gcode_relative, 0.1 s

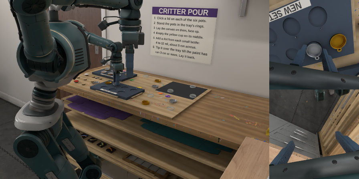R 325 -261 302, 0 0 -100, 0 100 0, 110. L 268 369 51, 0 -1 -100, -32 95 0, 40. Base. Camera 300 -1020 500, 5 94 -34, 100 -5 2

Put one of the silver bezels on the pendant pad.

T2 G91 G1 X-0.1 Y0.0 Z-2.1 A0.0 B0.0 C0.0 S35.9
